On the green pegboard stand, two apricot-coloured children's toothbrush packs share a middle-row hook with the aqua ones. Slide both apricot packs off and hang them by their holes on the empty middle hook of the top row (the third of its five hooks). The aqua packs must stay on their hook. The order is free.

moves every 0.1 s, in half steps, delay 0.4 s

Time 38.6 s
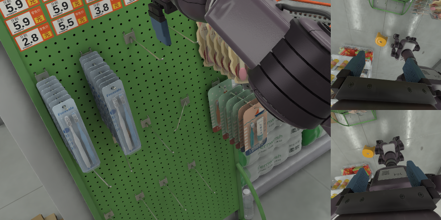C540 R599595461500600499586500551094e671564506 L492594413501600500585499552094e525568336

hold
L505508503503504500500
L513522507507510502500
L520544512514516504500
L526566517521524504500e473552463
L530586522524526501500e482546461
L531596524524526499500e499530463
L531600524525524496500e509514470
L531602524527520492500
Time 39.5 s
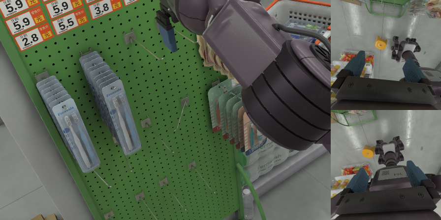C540 R599595461500600499586500551094e671564506 L496603416499600510591497542094e521575331

L531602524528516491500
L533602525528514491500
L535600528530512489500
L536598530530510487500
L538596532530506487500
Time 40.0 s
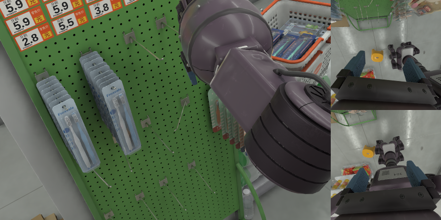C540 R599594461500600499586500551094e671564506 L505630423507594533597485520094e522580323

L540596532533504487500
L542594533534500486500
L540592535536496487500
L537594537536492487500
L535594538537488489500
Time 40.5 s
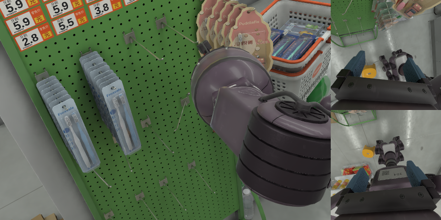C540 R599594461500600499586500551094e671564506 L516656431521580557595471506094e516587325

L529588533532484492500
L521576527528482496500
L516568523523482500500e465590527
L513574526522478503500e465608527
L512594529526472507500e469638532
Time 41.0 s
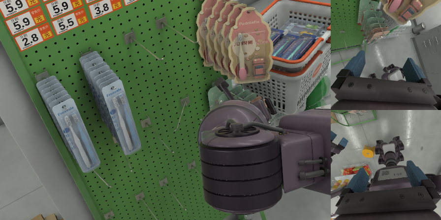C540 R599595461500600499586500551094e671564506 L526680441522555581592460502094e502604334

L512602531528468513500e480658539
L515600532525464519500e495664542
L520596532521462527500
L524590534520460535500
L527574537517462538500
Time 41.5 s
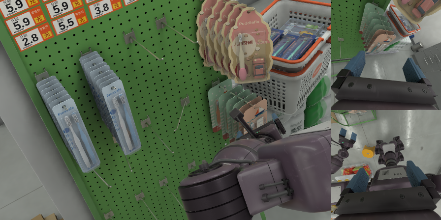C540 R599595461500600499586500551094e671564506 L530705449497533594592464516094e494635343

L531556536514466537500e560644544
L530534532512470534500
L528522526509476528500
L520512522506482521500
L514506514503488513500
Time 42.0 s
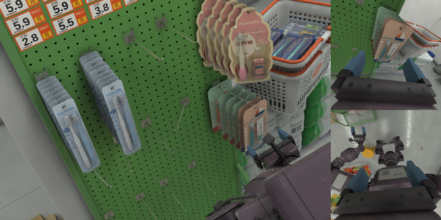C540 R599594461500600499586500551094e671564506 L537723457462513592591487540094e504678356

L509502508502494506500
hold
hold
L498498501500500500490
L494494512
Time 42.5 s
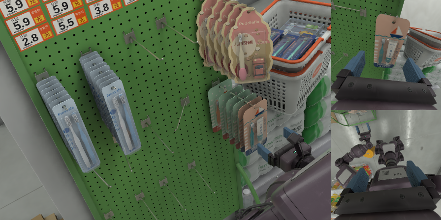C540 R599594461500600499586500551094e671564506 L542726462447500585585500553094e513692363

L491488525500498500500
L485484540500496500500
L481482548
L477484551500498500500
L476488547e492492535
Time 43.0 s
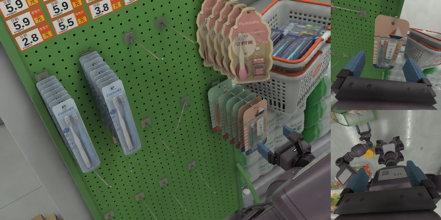C540 R599594461500600499586500551094e671564506 L541725465447500585585500553084e513692364

L478494537
L481498528
L488500520
L491500515
L496500508
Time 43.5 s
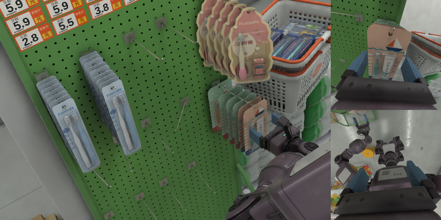C540 R599595461500600499586500551094e671564506 L535722478445500584584500555084e511691373

hold
hold
L500500500500500500476
hold
hold
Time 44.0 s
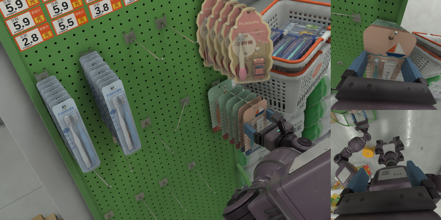C540 R599594461500600499586500551094e671564506 L533721480445500584584500555084e511691375

hold
hold
hold
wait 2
L500500500500500500495
hold
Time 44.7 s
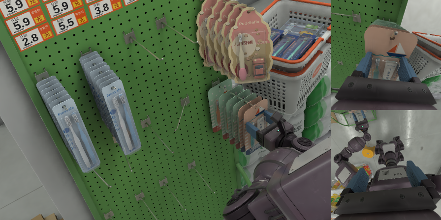C540 R599595461500600499586500551094e671564506 L533721480445500584584500555063e511691375

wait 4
L503494495
L507490489
L509488488
L510490487
L509490485
L510490484
L512488483
L514486479
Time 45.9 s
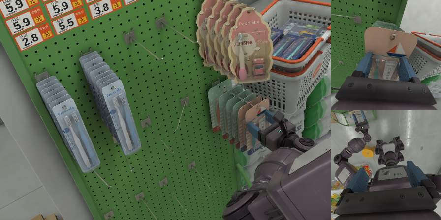C540 R599594461500600499586500551094e671564506 L534720478445500584584500555063e511691373

L515476468
L514462453e486480473
L494448444
L470438442
L446432448501502502500
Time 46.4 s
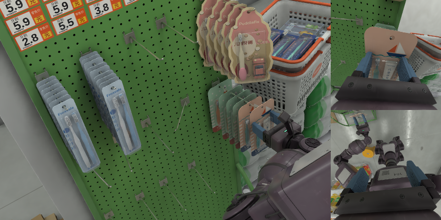C540 R599595461500600499586500551094e671564506 L538715472446500584584500554063e510690369

L433430454
L427430456501502502500
L427432456e465378446
L427432456500502500500
L427430458500502500500
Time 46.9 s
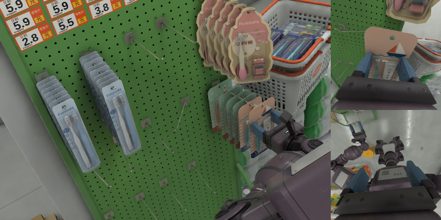C540 R599594461500600499586500551094e671564506 L529699458446500584584500554063e501672355

L428432457500502500500
L428432457500502500500
L427432456500502500500
L425432457501502502500
L425432463500502503500
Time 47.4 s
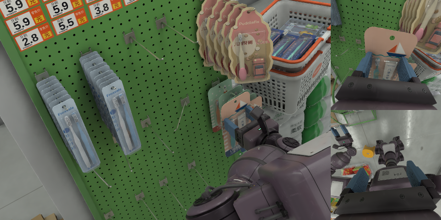C540 R599595461500600499586500551094e671564506 L509681446448500585585500552063e495638341

L427434471498502501500
L431436493
L437442514
L449456530
L463468534
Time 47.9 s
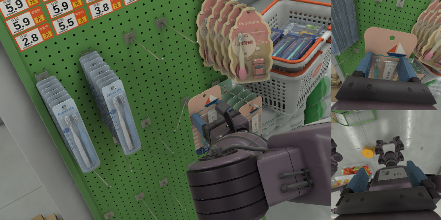C540 R599595461500600499586500551094e671564506 L491665436449500586586501551063e503603333

L477478529
L485486520
L493494511
hold
hold
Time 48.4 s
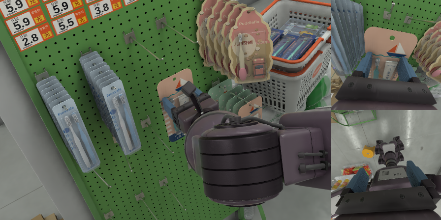C540 R599595461500600499586500551094e671564506 L477653441449500586586500551063e505598333

hold
L499486498
L496474498
L494464499
L494464499
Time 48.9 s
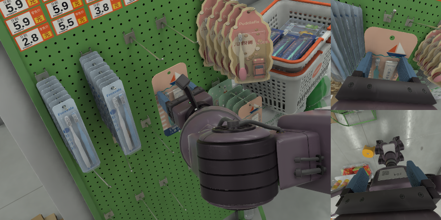C540 R599594461500600499586500551094e671564506 L476651443449500586586501551063e504599334

L496468501
L497476502
L496488508
L493496511
L493502511
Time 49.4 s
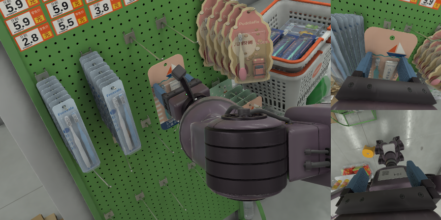C540 R599595461500600499586500551094e671564506 L474643443449500586586501551063e508593333

L493504511
L495504509
L495504509
hold
hold
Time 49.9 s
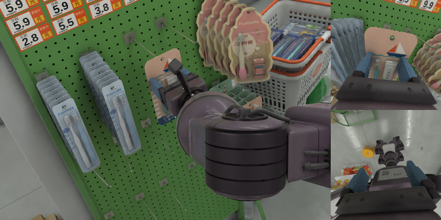C540 R599595461500600499586500551094e671564506 L473642446449500586586501551063e506595333

hold
L495502507
L493506513
L488508520
L486506524
L485502527
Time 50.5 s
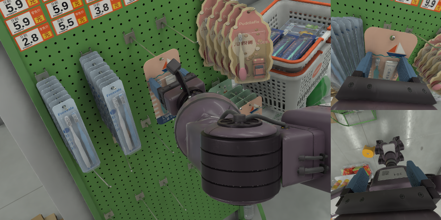C540 R599594461500600499586500551094e671564506 L472643447449500586586501551063e505597334

L485500527
L484500525
L484500525
L488502520
L493504513502500499521
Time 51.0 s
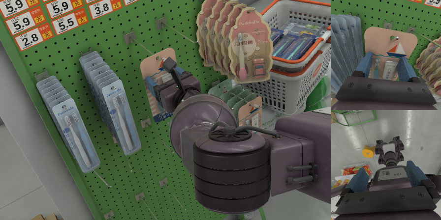C540 R599594461500600499586500551094e671564506 L468644453450500586586501550063e501606336

L498502507
L500500503
hold
hold
hold
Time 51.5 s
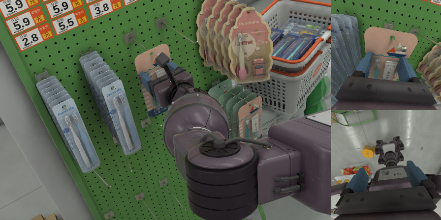C540 R599595461500600499586500551094e671564506 L466645458450500586586500550063e498612338

hold
hold
L509500485
L516500469
L527500453
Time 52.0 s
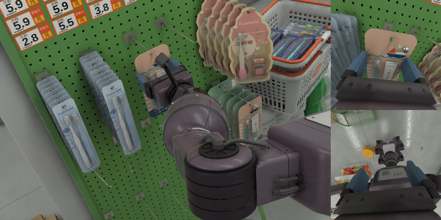C540 R599595461500600499586500551094e671564506 L466645458450500586586500550084e498612338

L535500442
L547502427
L555508418
L567524427
L572544446
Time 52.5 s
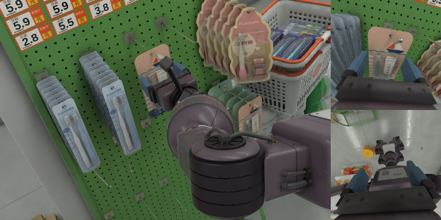C540 R599594461500600499586500551094e671564506 L471645448449500586586500551084e503601334

L569566481
L564580513
L562586533500498500500
L560584537e448644518
L558584538500498500500
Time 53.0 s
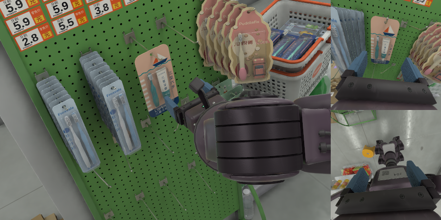C540 R599595461500600499586500551094e671564506 L488653433449500586586500551084e509591333

L558584541500498500500
L557586540
L557584540500498500500
L558586538
L559586540
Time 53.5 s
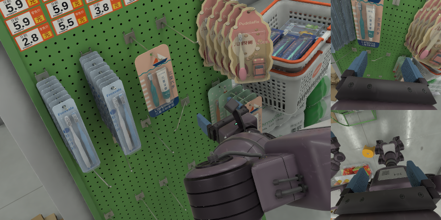C540 R599594461500600499586500551094e671564506 L503674442448500585585500552084e496629338

L558586538500498500500
L557584540
L557584540499498498500
L557584540
L554582536500498500500e543582548
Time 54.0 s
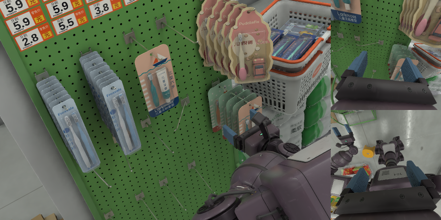C540 R599594461500600499586500551094e671564506 L520699454447500585585500553084e499665349

L552576533500498500500
L543562529
L533548522
L522534515
L516522510
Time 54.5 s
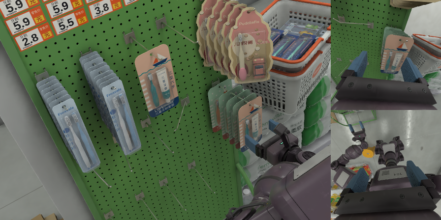C540 R599594461500600499586500551094e671564506 L534719463445499584584501555084e510689361

L508512504
hold
hold
hold
L492492509
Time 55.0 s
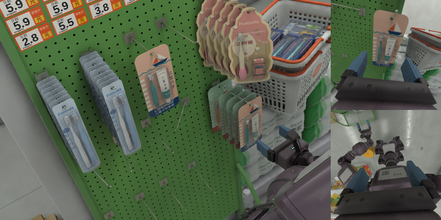C540 R599594461500600499586500551094e671564506 L541729468445500584584500555084e516697366

L483482521
L476472534
L471470541500502500500e480478526
L467474546
L469482545
